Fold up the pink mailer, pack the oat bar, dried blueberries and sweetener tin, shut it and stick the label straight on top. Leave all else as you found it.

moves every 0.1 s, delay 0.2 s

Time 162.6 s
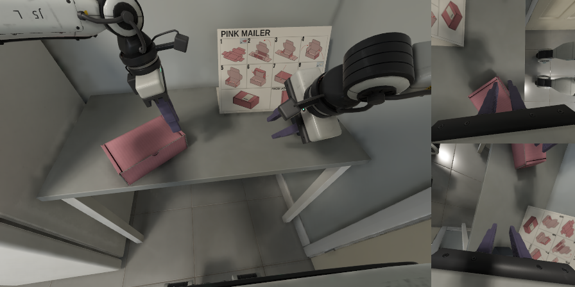C551 R540586335485586548475450583036e621517282 L473588338516599505529500404027e408510283 E494550

B452501475
B463501481
B475501487
R498501502 L498501501 B489500494
hold
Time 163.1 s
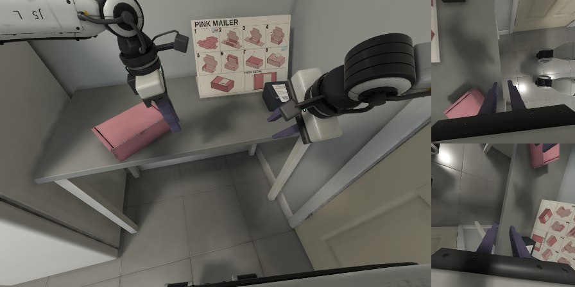C551 R540585335485586548475449582036e622517282 L473588338516599505529500404027e408510283 E494550

hold
hold
L501499499
hold
hold
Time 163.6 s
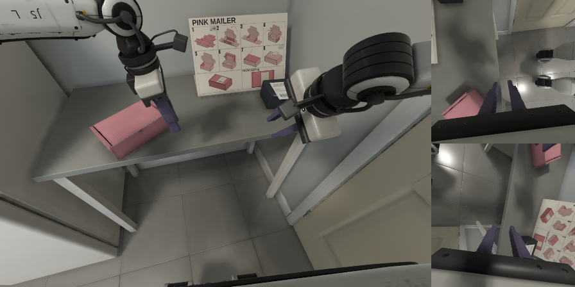C551 R540585335485586548475450583036e621517282 L473588338516599505529500404027e408510283 E494550

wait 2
R500501502
R501503510500501501500
R504506521499502502500e498499502
R508509532500503503500e497496502
R513510543501503504500e497495502
